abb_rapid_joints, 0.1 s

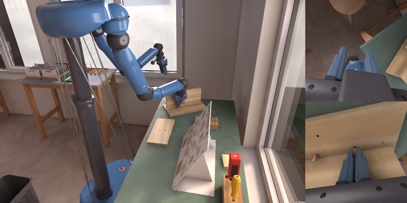R joints -11 15 76 22 -82 -69, 535 -41 850, 7 39 -92, -98 18 0, 6. L joints 5 22 96 0 -106 -3, 592 262 1003, 20 2 -98, 3 -100 -1, 39. Torso joints 765. Base. Camera -265 -1304 1648, 38 81 -46, 89 -45 -6
T_ROB_R: MoveAbsJ [-11.4,15.1,75.7,21.6,-82.5,-69.2], vmax, fine, tool0;
T_ROB_R: g_MoveTo 6.2;
T_ROB_L: MoveAbsJ [5.1,22.1,95.7,-0.1,-105.9,-3.4], vmax, fine, tool0;
T_ROB_L: g_MoveTo 39.4;
Set_torso [764.9];
Set_base [0.0,0.0,0.0];

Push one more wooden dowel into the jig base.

T_ROB_R: MoveAbsJ [-11.4,15.2,74.9,21.6,-81.7,-69.5], vmax, fine, tool0;
T_ROB_R: g_MoveTo 0.2;
Set_base [-0.1,0.0,0.0];
